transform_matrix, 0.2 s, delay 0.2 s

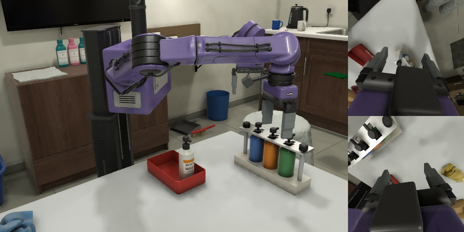R 565 -368 243, 0 0 -100, 45 -89 0, 94. L 480 -31 243, 0 -1 -100, 99 16 -1, 94. Base. Camera 495 -1215 594, -23 90 -36, 97 24 -3
right matrix: 0.895 0.446 0.000 0.565 0.446 -0.895 -0.004 -0.368 -0.002 0.004 -1.000 0.243; gripper: 0.094
left matrix: -0.159 0.987 -0.005 0.480 0.987 0.159 -0.005 -0.031 -0.004 -0.005 -1.000 0.243; gripper: 0.094
base: 0.000 0.000 0.000

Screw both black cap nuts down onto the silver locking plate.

done
